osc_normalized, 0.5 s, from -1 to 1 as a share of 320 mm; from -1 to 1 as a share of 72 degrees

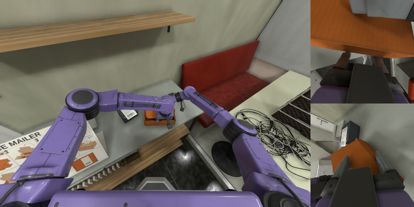R 619 -41 98, -2 85 -53, 67 -38 -64, 80. L 488 -52 85, 15 0 -99, 3 -100 0, 66. Base. Camera 128 0 682, 65 0 -76, 0 -100 0

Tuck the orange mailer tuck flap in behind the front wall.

[0.002, -0.001, -0.001, 0.000, 0.000, 0.000, -0.69, 0.009, -0.002, 0.000, 0.000, -0.017, 0.001, -0.40, 0.000, 0.000, 0.000]
